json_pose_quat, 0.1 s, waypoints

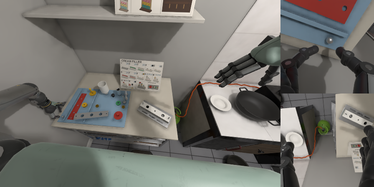R 409 -342 1361, 0 0 -100, 0 100 0, 126, tips 0 -75 145, 23 74 147, 0 74 147, -23 74 147. L 389 713 886, -3 9 -100, -95 -30 0, 32, tips 0 25 144, 23 -103 129, 0 -24 146, -23 -102 129. Base. Camera 127 9 1609, 60 6 -80, 10 -99 0
{"right": {"position": [0.409, -0.342, 1.361], "rotation": [0.001, 0.000, -1.000, 0.000], "gripper": 0.126, "thumb": [0.000, -0.075, 0.145], "index": [0.023, 0.074, 0.147], "middle": [0.000, 0.074, 0.147], "ring": [-0.023, 0.074, 0.147]}, "left": {"position": [0.389, 0.713, 0.886], "rotation": [0.026, -0.805, 0.591, 0.038], "gripper": 0.032, "thumb": [0.000, 0.025, 0.144], "index": [0.023, -0.103, 0.129], "middle": [0.000, -0.024, 0.146], "ring": [-0.023, -0.102, 0.129]}, "base": [0.000, 0.000, 0.000]}

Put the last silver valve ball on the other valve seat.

{"right": {"position": [0.409, -0.342, 1.360], "rotation": [0.000, 0.000, -1.000, 0.000]}, "left": {"position": [0.386, 0.708, 0.859], "gripper": 0.030, "thumb": [0.000, 0.024, 0.144], "index": [0.023, -0.102, 0.129], "middle": [0.000, -0.023, 0.146]}}
